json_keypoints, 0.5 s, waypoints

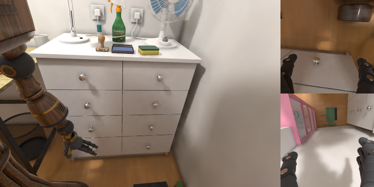R 666 30 1244, 0 0 -100, 0 100 0, 126, tips 0 -75 145, 23 74 147, 0 74 147, -23 74 147. L 96 306 305, 10 7 -99, -99 3 -10, 126, tips 0 76 145, 23 -101 130, 0 -74 147, -23 -101 130. Camera 340 -224 1075, 14 83 -54, 99 -12 8
{"right": {"points": [665.6, 30.2, 1364.5, 665.5, -42.9, 1244.5, 665.5, 103.2, 1244.4], "thumb": [0.0, -75.3, 145.1], "index": [23.0, 73.6, 146.8], "middle": [0.0, 73.6, 146.8], "ring": [-23.0, 73.6, 146.8]}, "left": {"points": [83.9, 297.3, 423.6, 23.3, 308.4, 297.3, 168.6, 303.9, 311.7], "thumb": [0.0, 75.8, 144.9], "index": [23.0, -100.8, 130.4], "middle": [0.0, -73.6, 146.7], "ring": [-23.0, -100.8, 130.4]}}

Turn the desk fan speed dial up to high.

{"right": {"points": [666.3, 30.4, 1381.9, 666.3, -42.7, 1261.9, 666.3, 103.4, 1261.9]}, "left": {"points": [84.3, 297.2, 436.8, 23.7, 308.3, 310.5, 169.0, 303.8, 324.9], "thumb": [0.0, 75.3, 145.1], "index": [23.0, -102.2, 128.9], "ring": [-23.0, -102.2, 128.9]}}
